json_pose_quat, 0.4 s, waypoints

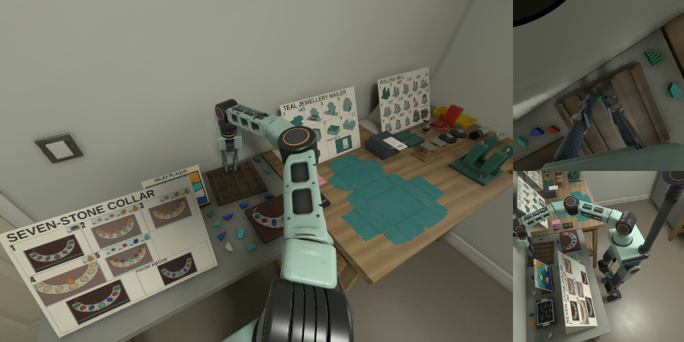R 695 -157 897, 8 1 -100, -30 -95 -3, 25. Base. Head -29 43. Camera -7 95 1556, 64 -35 -68, -48 -88 0
{"arm": {"position": [0.695, -0.157, 0.897], "rotation": [0.011, -0.987, 0.152, -0.040], "gripper": 0.025}, "base": [0.000, 0.000, 0.000], "head": [-0.501, 0.752]}

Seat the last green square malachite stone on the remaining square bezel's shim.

{"arm": {"position": [0.694, -0.158, 0.896], "gripper": 0.015}, "base": [-0.001, 0.000, 0.000]}
